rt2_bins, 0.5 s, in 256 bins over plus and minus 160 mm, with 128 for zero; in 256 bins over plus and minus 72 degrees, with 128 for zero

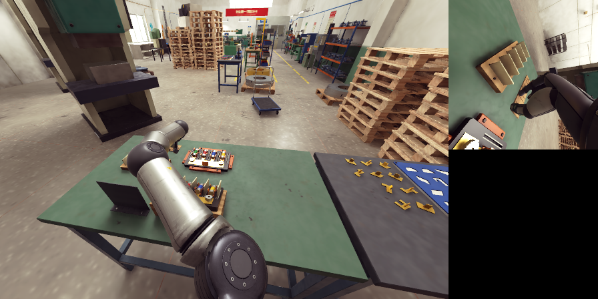R 445 -650 971, 1 -32 -95, 100 -6 4, 11, tips 13 23 105, 13 56 105, 5 37 62, -9 34 55. Base. Head -80 38. Camera 66 -88 1457, 14 -78 -62, -98 -17 0

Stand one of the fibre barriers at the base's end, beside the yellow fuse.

0 165 142 116 129 127 127 221 128 128 128 128 128 128 128 128 128 128 128 128 128 128 128 128 128
